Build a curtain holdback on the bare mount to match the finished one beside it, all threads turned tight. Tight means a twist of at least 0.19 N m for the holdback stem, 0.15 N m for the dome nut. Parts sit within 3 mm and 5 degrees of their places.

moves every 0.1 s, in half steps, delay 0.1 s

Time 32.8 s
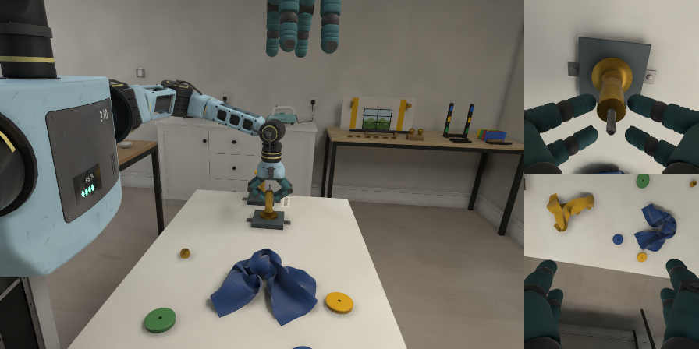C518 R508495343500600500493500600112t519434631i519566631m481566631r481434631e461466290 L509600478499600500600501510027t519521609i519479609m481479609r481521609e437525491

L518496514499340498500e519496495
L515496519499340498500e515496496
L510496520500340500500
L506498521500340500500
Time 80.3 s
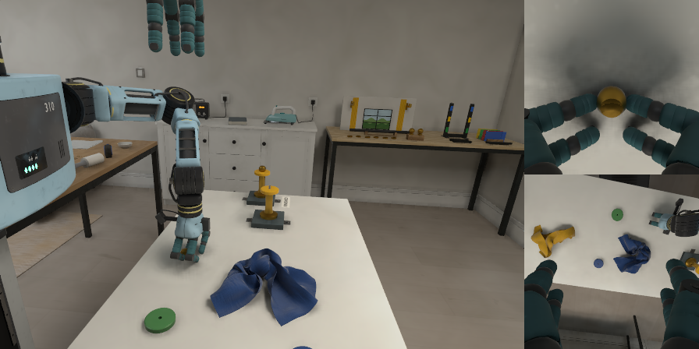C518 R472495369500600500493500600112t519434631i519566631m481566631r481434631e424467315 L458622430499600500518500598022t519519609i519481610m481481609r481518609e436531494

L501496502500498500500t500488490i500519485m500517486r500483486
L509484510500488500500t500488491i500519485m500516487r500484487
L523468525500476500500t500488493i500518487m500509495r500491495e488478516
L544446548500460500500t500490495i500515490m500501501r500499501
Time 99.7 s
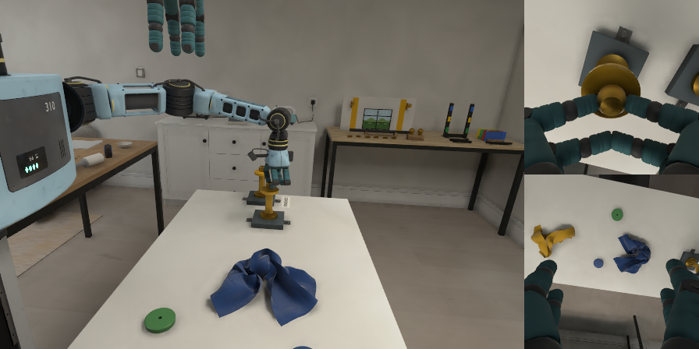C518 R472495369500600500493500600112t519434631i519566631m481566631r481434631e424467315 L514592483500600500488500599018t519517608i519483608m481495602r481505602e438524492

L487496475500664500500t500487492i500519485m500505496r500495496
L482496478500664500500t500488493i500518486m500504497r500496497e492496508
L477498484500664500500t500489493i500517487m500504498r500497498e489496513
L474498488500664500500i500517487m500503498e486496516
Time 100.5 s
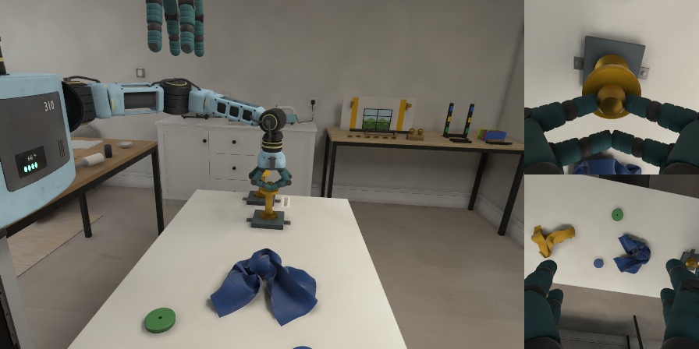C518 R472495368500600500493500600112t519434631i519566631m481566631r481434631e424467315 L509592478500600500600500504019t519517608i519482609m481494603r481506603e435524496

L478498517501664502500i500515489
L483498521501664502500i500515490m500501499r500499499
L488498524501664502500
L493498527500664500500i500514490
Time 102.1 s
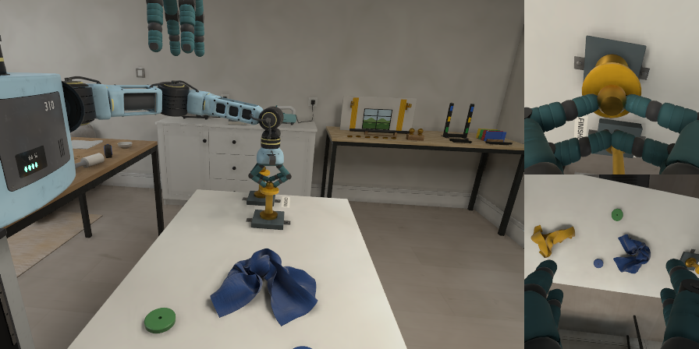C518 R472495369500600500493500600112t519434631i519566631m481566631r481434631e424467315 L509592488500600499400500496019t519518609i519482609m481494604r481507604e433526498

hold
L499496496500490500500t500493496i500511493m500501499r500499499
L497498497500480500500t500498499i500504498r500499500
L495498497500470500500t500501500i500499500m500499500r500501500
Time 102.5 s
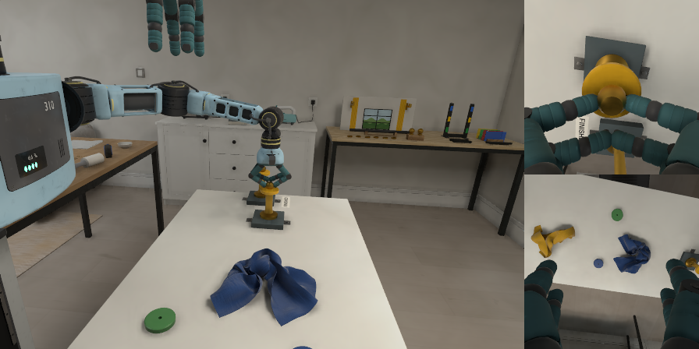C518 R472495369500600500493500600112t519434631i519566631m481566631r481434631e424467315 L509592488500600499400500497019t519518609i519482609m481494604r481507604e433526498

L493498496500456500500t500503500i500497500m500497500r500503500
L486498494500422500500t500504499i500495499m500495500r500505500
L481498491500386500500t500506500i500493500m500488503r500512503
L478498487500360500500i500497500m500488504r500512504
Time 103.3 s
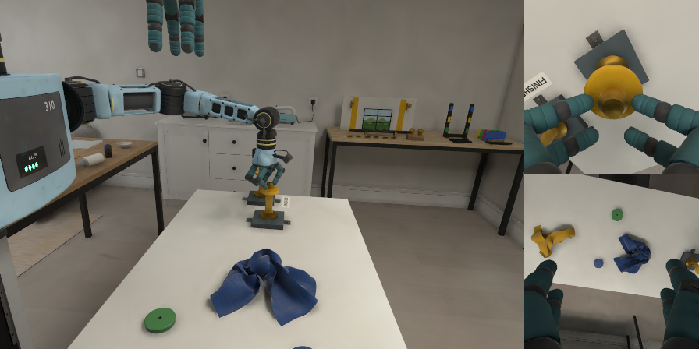C518 R472495369500600500493500600112t519434631i519566631m481566631r481434631e424467315 L505592485501600500448500414032t519524609i519476609m481479608r481521608e430525501

L498498471500340500500
L503498474500340500500
L508498475500340500500
L513498478500340500500e523496477
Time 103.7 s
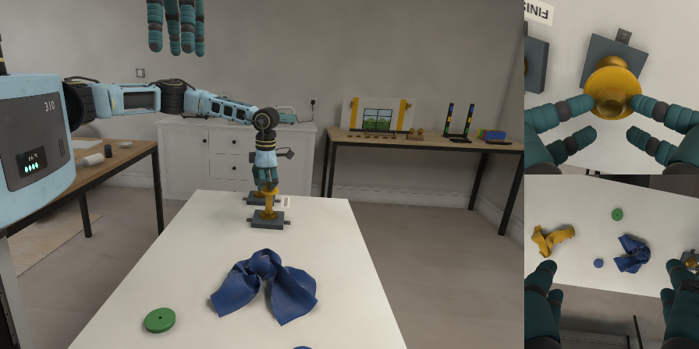C518 R472495369500600500493500600112t519434631i519566631m481566631r481434631e424467315 L505592481500600501531500405030t519523609i519477609m481477609r481523609e431524500

L518498483500340500500e522494475
L521498486500340500500
L523498492500340500500
L524498496500340500500
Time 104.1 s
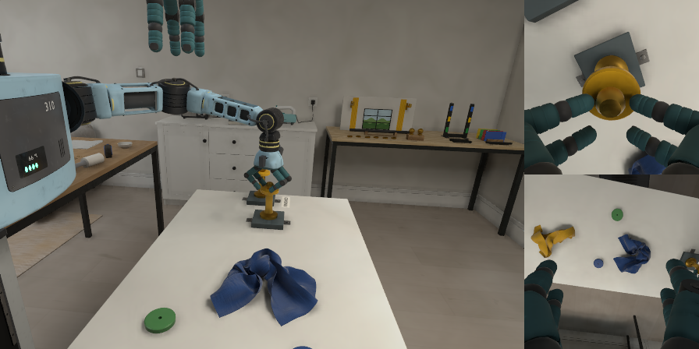C518 R472495369500600500493500600112t519434631i519566631m481566631r481434631e424467315 L507592479499600500593501462030t519523609i519477609m481477609r481523609e434524497

L521498502500340500500
L521498507502342499500
L518498512502342499500
L515498517502342499500
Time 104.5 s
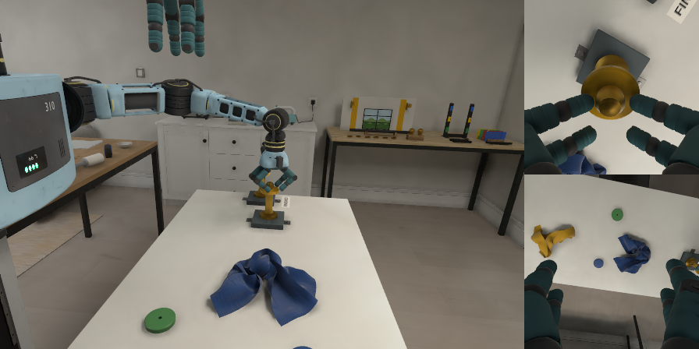C518 R472495369500600500493500600112t519434631i519566631m481566631r481434631e424467315 L511592479499600500589501546030t519523609i519477609m481477609r481523609e437524493

L510498520501340498500
L506498523499340498500
L501498525499340498500e501492498
L496498524500340500500e498494501
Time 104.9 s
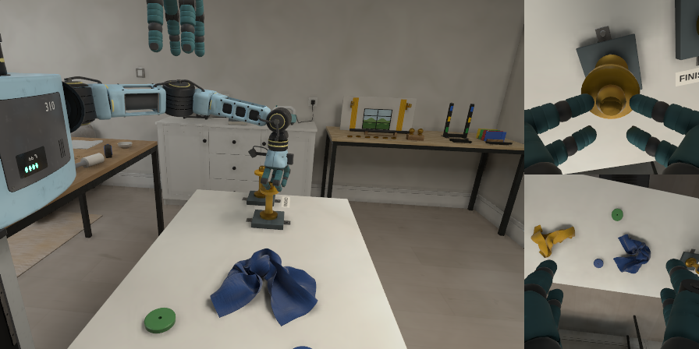C518 R472495369500600500493500600112t519434631i519566631m481566631r481434631e424467315 L514592482500600500523500597030t519523609i519477609m481477609r481523609e438525492

L490498524500340500500e497490505
L485498521500340500500e492492510
L481498515500348500500e486496516
L484496511500388500500e492496510
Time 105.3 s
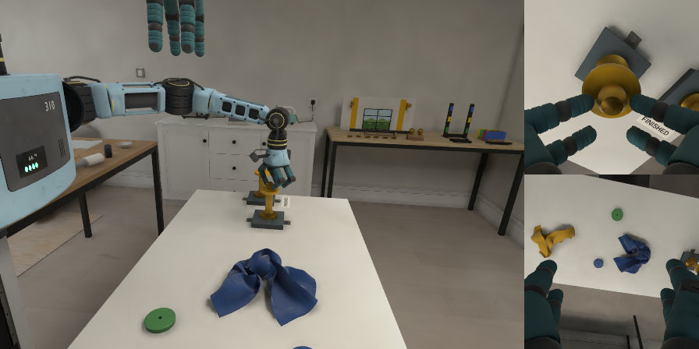C518 R472495369500600500493500600112t519434631i519566631m481566631r481434631e424467315 L513592486500600499441500581030t519523609i519477609m481477609r481523609e438523493

hold
hold
hold
hold
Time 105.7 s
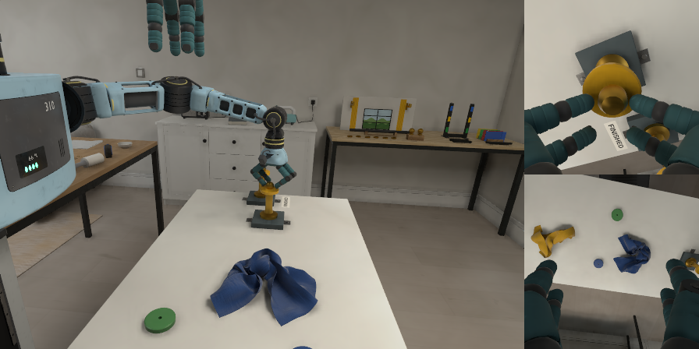C518 R472495369500600500493500600112t519434631i519566631m481566631r481434631e424467315 L511592487500600499411500545030t519523609i519477609m481477609r481523609e436522495

hold
Lt500495500i500505500m500505500r500495500
L497498497500504500500
L497498497500508500500t500495500i500505500m500505500r500495500
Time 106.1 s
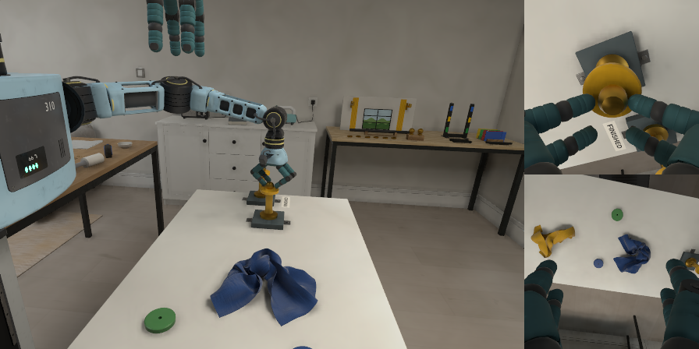C518 R472495369500600500493500600112t519434631i519566631m481566631r481434631e424467315 L511592487500600499410500544028t519522609i519478609m481478609r481522609e436522495

L499498496500512500500t500500499i500505500m500505500r500495500
L501500496500522500500t500496497i500505497m500504497r500496497
L503500495500536500500t500490493i500514490m500512491r500488491
L506498490500574500500t500484488i500520482m500518484r500482484
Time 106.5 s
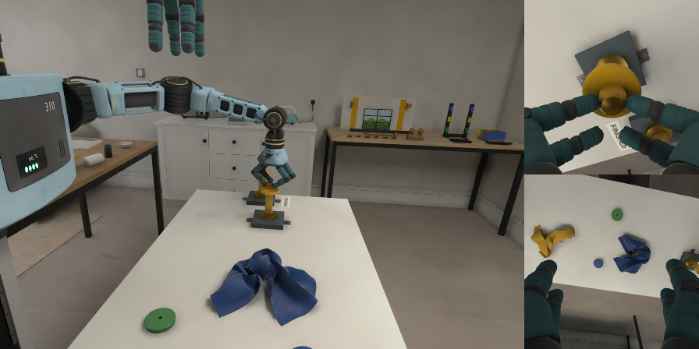C518 R472495369500600500493500600112t519434631i519566631m481566631r481434631e424467315 L511592487500600499414500551021t519519609i519482609m481485607r481515608e436522494

L510498485500612500500t500484487i500521480m500517485r500483485
L511496478500642500500t500483488i500523480m500511493r500489493
L508496475499656498500t500484489i500522481m500508496r500492496
L503496472499662498500t500485490i500521483m500507497r500493497
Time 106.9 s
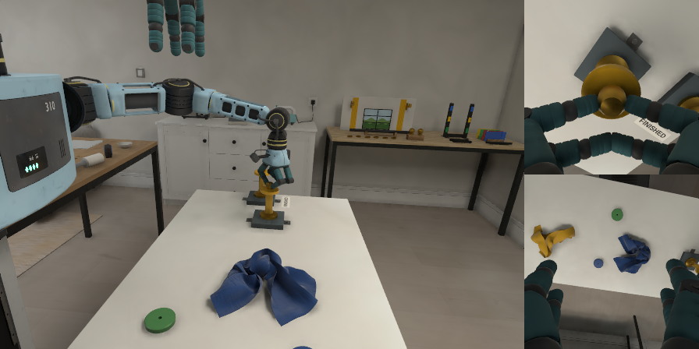C518 R472495369500600500493500600112t519434631i519566631m481566631r481434631e424467315 L513593485499600499456501590018t519517608i519483608m481495601r481505601e438524493

L496496472502664499500t500486491
L493498473502664499500t500487492i500520485m500506496r500494496
L487498475502664499500i500519486m500505496r500495496
L482498478500664500500t500488493i500518487m500504497r500496497
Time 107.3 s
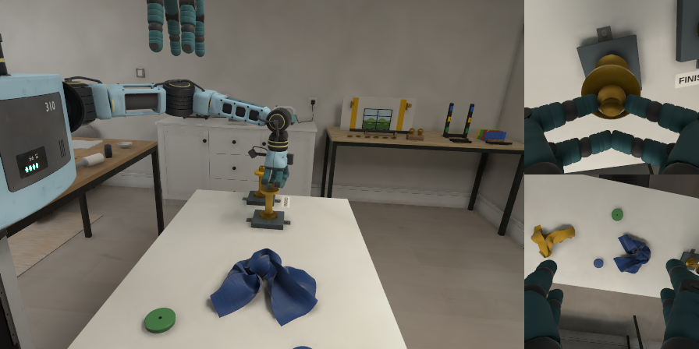C518 R472495369500600500493500600112t519434631i519566631m481566631r481434631e424467315 L513593481499600500541500591018t519517608i519483608m481495603r481505603e438524492

L477498484500664500500t500489494i500517488m500503498r500497498e491498513
L474498488500664500500i500516489e488496516
L473498493500664500500t500490494m500502498r500498498e483496519
L473498499500664500500i500515490m500502499r500498499e483498519
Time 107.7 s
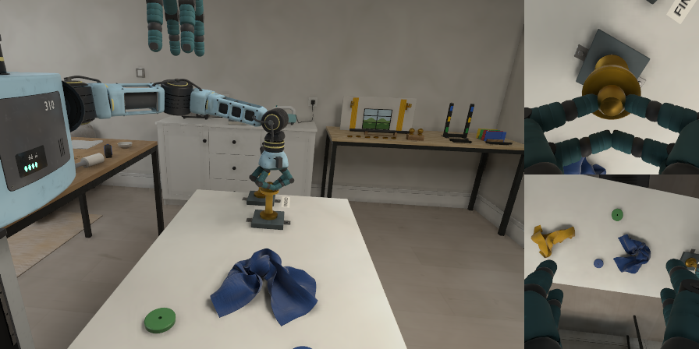C518 R472495369500600500493500600112t519434631i519566631m481566631r481434631e424467315 L510592478500600501597500526019t519517609i519482609m481494603r481506603e437524494

L472498506500664500500t500491495m500501499r500499499e483502521
L474498511501664502500i500514490e484500517
L478498517501664502500
L483500519501664502500m500501499r500499499
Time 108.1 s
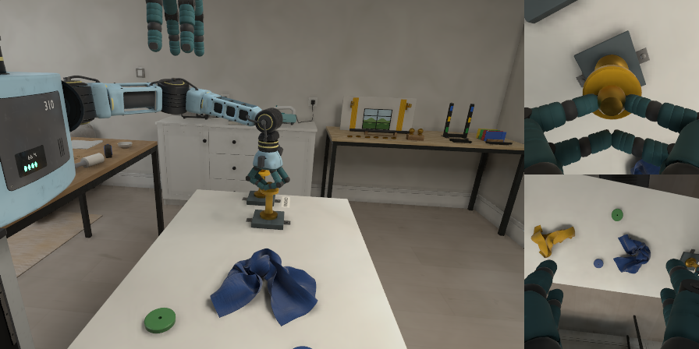C518 R472495369500600500493500600112t519434631i519566631m481566631r481434631e424467315 L506592479500600501581500442019t519517609i519482609m481494604r481506604e433524498

L487500522500664500500
L492500525500664500500
L499498525500664500500
L505498526501664502500
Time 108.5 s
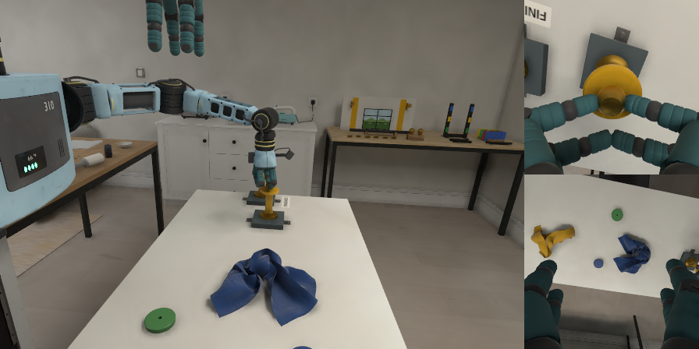C518 R471495369500600500493500600112t519434631i519566631m481566631r481434631e424467315 L504593482501600501506501400019t519517609i519482609m481494604r481507604e431524500

L511498524501664502500
L516500520500664500500e514504490
L519500516500660500500e517502487
L520500511500650500500e520500482
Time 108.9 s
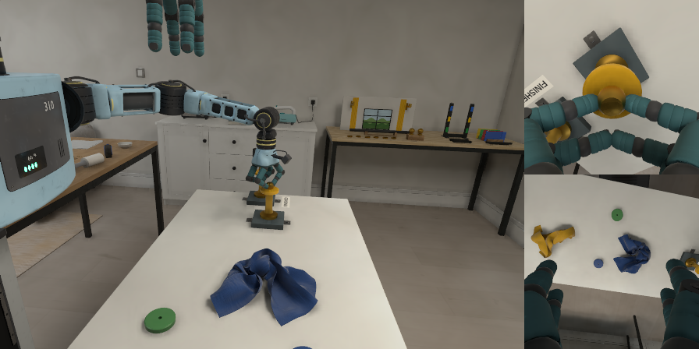C518 R471495369500600500493500600112t519434631i519566631m481566631r481434631e424467315 L505592486500600500435500424019t519517609i519482609m481494604r481507604e431526500

L520500505500630500500
L513498503500590500500
hold
hold
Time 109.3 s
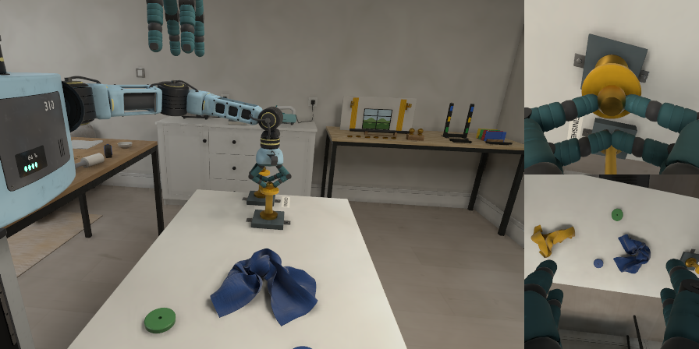C518 R472495369500600500493500600112t519434631i519566631m481566631r481434631e424467315 L508593488500600499401500487019t519517609i519482609m481494604r481507604e433526498

hold
hold
hold
L499498498502492499500t500493496i500511493
L497500497500482500500t500498499i500504498m500501500r500499500
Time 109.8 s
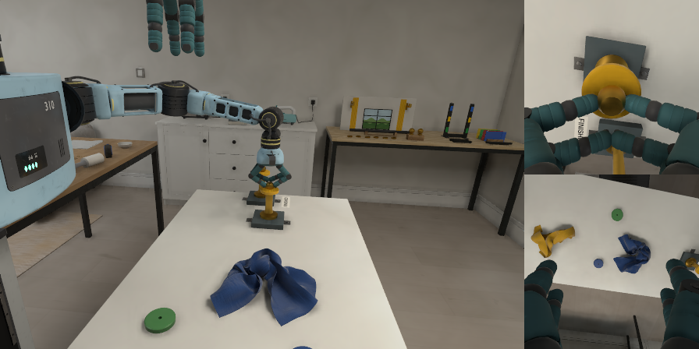C518 R472495369500600500493500600112t519434631i519566631m481566631r481434631e424467315 L509593488500600499400500496019t519517609i519482609m481494604r481507604e433526498

L495500497500470500500t500501500i500499500m500499500r500501500
L491500496500456500500t500503500i500497500m500497500r500503500
L486500495500424500500t500504500i500495500m500495500r500505500
L481498491500390500500t500506500i500493500m500488503r500512503
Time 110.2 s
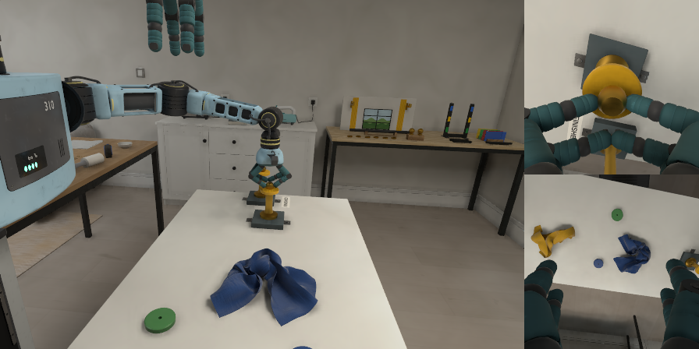C518 R472495369500600500493500600112t519434631i519566631m481566631r481434631e424467315 L508593487501600499401500483023t519520609i519481609m481492604r481508604e433526498

L480498487500364500500i500496500m500488504r500512504
L479496483500350500500t500500499i500499500m500490504r500510504
L482498478500346500500t500498500i500501500
Re502502501 L487498477500344500500t500498500e502492499
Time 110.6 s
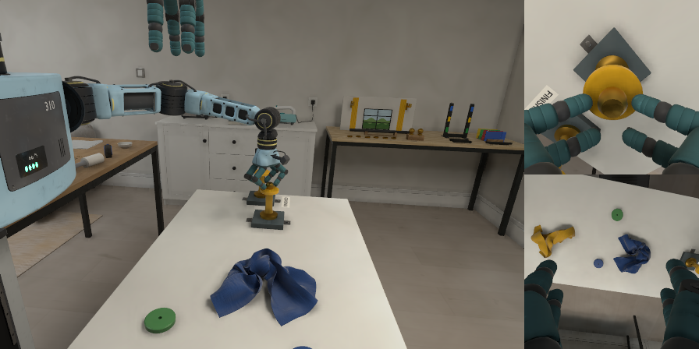C518 R472495369500600500493500600112t519434631i519566631m481566631r481434631e424467315 L506593486501600500431500427033t519525609i519475609m481481607r481520607e431525500

L493498473500342500500i500501500m500498501r500502501
L499498473500342500500
L503498474500342500500
L508498475500342500500
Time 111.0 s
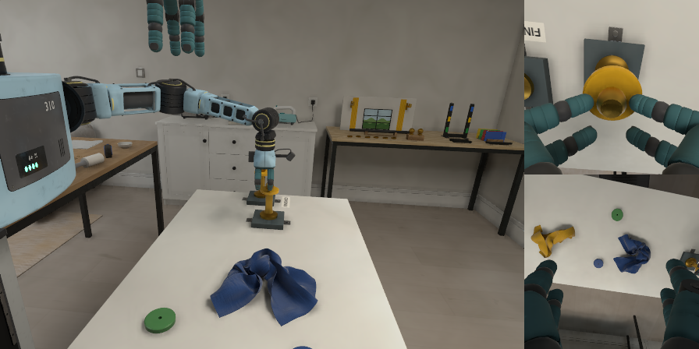C518 R472495369500600500493500600112t519434631i519566631m481566631r481434631e424467315 L504593482500600500509500400030t519523609i519477609m481478609r481522609e431524500

L513498478500342500500
L516498481500342500500
L519498485500342500500e522496475
L520498490500342500500
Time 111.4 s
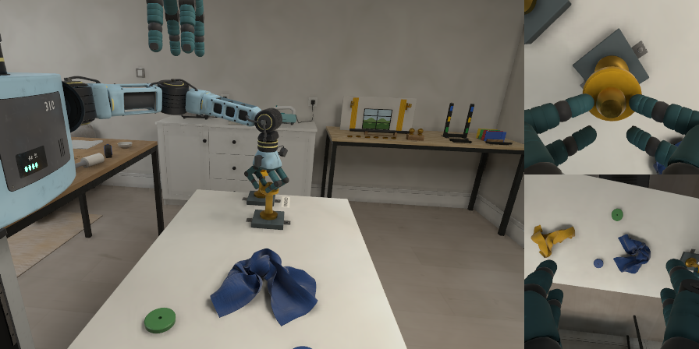C518 R472495369500600500493500600112t519434631i519566631m481566631r481434631e424467315 L506593479500600500574500433030t519523609i519477609m481477609r481523609e433525498

L522498496500344500500
L523498502502344499500
L522498506502344499500
L520498511502342499500
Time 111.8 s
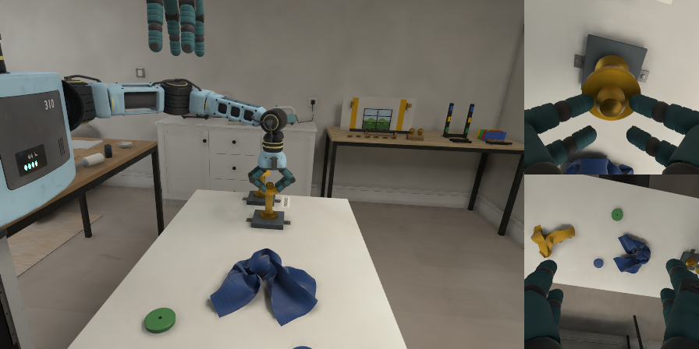C518 R472495369500600500493500600112t519434631i519566631m481566631r481434631e424466315 L510593478499600500598501522030t519523609i519477609m481477609r481523609e436524494

L514498515499342498500
L511498518499350498500
L506498513500390500500
L502498508500436500500
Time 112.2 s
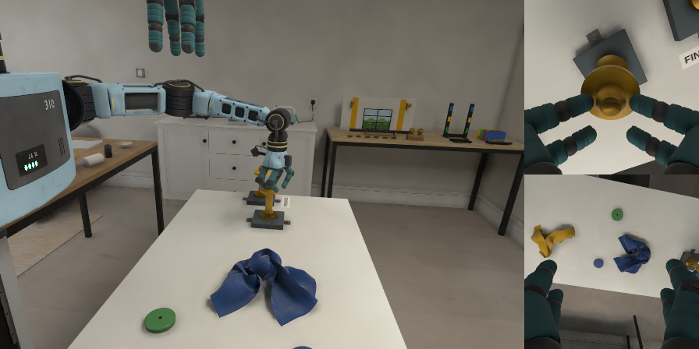C518 R472495369500600500493500600112t519434631i519566631m481566631r481434631e424466315 L513593481499600500549501587030t519523609i519477609m481477609r481523609e438525492

hold
hold
hold
hold
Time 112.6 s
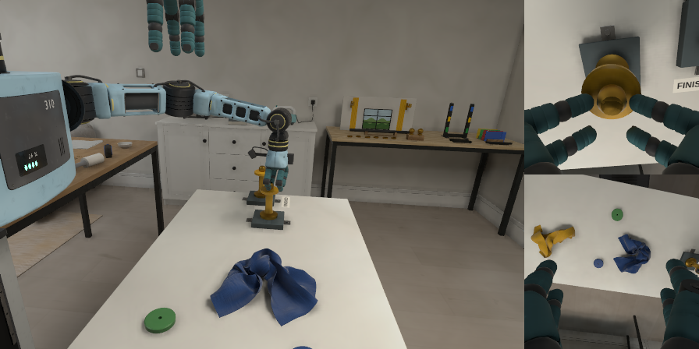C518 R472495369500600500493500600112t519434631i519566631m481566631r481434631e424466315 L514593482499600499523501597030t519523609i519477609m481477609r481523609e439525492

L498498499500502500500t500495500i500505500m500505500r500495500
L498498499500504500500
L497498497500508500500t500495500i500505500m500505500r500495500
L495498497502512499500t500499500i500500499m500505500r500495500
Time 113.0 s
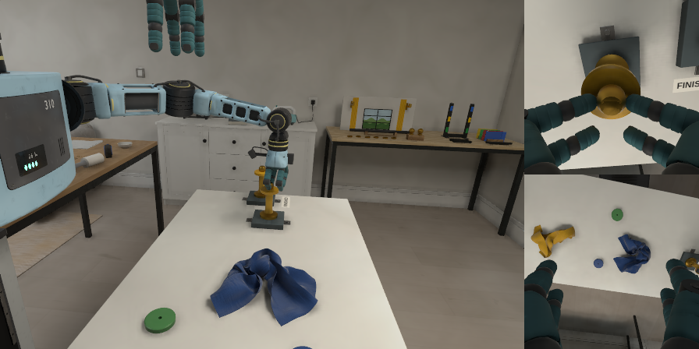C518 R472495369500600500493500600112t519434631i519566631m481566631r481434631e424466315 L514593482499600499524501597023t519519609i519480610m481481609r481519609e439525492

L495498495502522499500t500497498i500505497m500504498r500496498
L494498493500536500500t500490493i500515490m500512491r500488491
Re502502501 L492498488500570500500t500485488i500522482m500518483r500482483e501494498
L488498485500602500500t500485487i500523480m500517484r500483484
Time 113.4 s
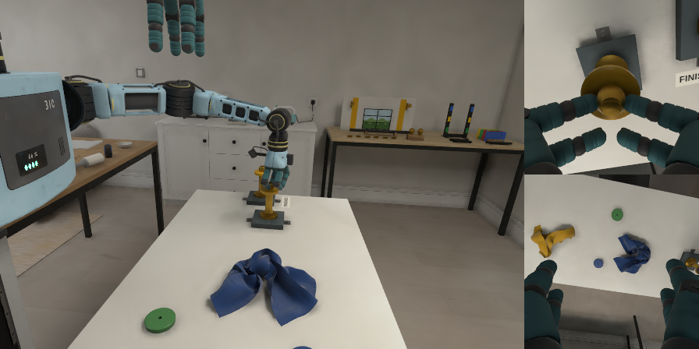C518 R472495369500600500493500600112t519434631i519566631m481566631r481434631e424466315 L513593481499600500536500593019t519517608i519482609m481490604r481510604e438525492

L483498482500628500500t500484488i500523480m500510493r500489493
L479496485500638500500t500485490i500522482m500507497r500492497
L476496488500644500500t500486491i500521484m500506498r500494498
L475496492500644500500i500520485
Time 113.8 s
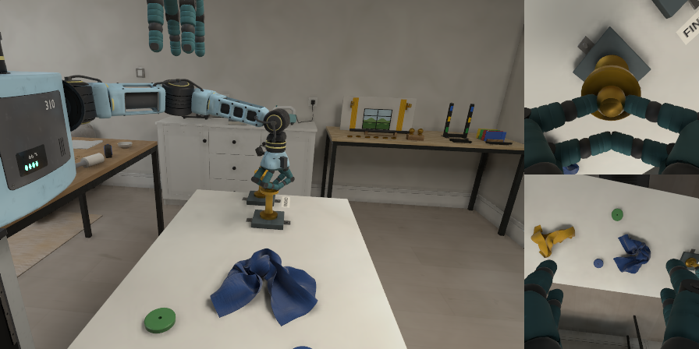C518 R472495369500600500493500600112t519434631i519566631m481566631r481434631e424466315 L512593479499600500581501559018t519516608i519482608m481495601r481505602e437524493

L474498497500646500500t500487492i500519486m500506496r500495496
L473498501500646500500t500488493i500518488m500504497r500496497
L474498505500646500500t500489494i500517489m500503498r500497498
L476498511500646500500t500490494i500516490m500502499r500498499
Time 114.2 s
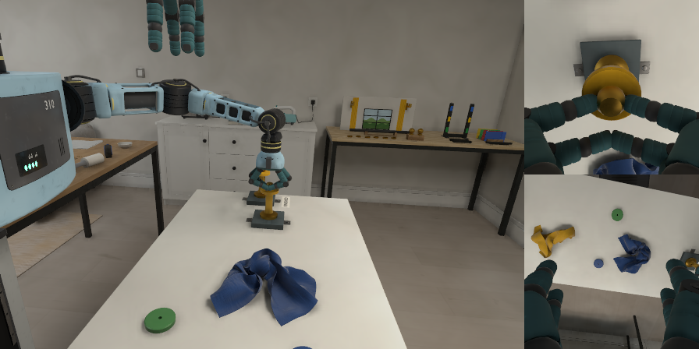C518 R472495369500600500493500600112t519434631i519566631m481566631r481434631e424466314 L508593478500600501597500475018t519517609i519482609m481494603r481505603e435524496

L479498514500646500500t500491494i500515490m500501499r500499499
Re503504503 L483498519500644500500i500514491m500501499r500500499e487498514
L487498520500636500500t500492495i500513492e492494508
L491498519500622500500m500501500e494500508
